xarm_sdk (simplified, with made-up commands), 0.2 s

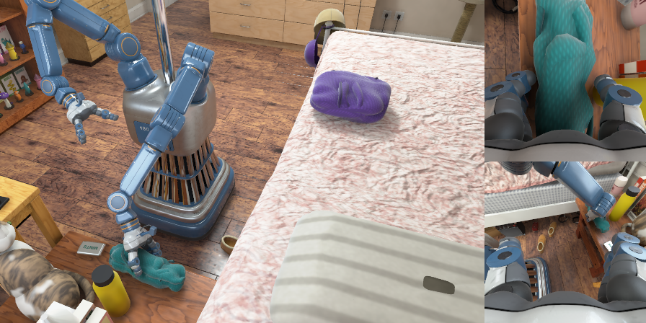R 412 -53 336, 21 85 -48, 96 -27 -5, 115, tips 0 -72 116, 15 70 117, -15 70 117. L 700 266 60, 41 54 -73, 87 2 50, 86, tips 0 52 120, 14 -48 119, -15 -66 118. Camera 1193 790 1084, -70 -26 -67, -34 94 0
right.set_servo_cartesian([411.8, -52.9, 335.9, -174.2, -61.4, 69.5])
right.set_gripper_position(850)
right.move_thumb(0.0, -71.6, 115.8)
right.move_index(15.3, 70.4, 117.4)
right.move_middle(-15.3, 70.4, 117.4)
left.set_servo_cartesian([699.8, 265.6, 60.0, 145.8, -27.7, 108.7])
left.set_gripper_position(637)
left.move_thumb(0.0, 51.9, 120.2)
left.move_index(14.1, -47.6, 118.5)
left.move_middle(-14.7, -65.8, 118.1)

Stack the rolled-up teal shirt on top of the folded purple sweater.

right.set_servo_cartesian([412.6, -52.8, 335.5, -174.2, -61.4, 69.4])
left.set_servo_cartesian([700.0, 265.5, 72.0, 145.4, -27.8, 108.7])
left.set_gripper_position(353)
left.move_thumb(0.0, 37.8, 118.7)
left.move_index(16.2, -30.7, 115.6)
left.move_middle(-16.6, -33.2, 118.7)
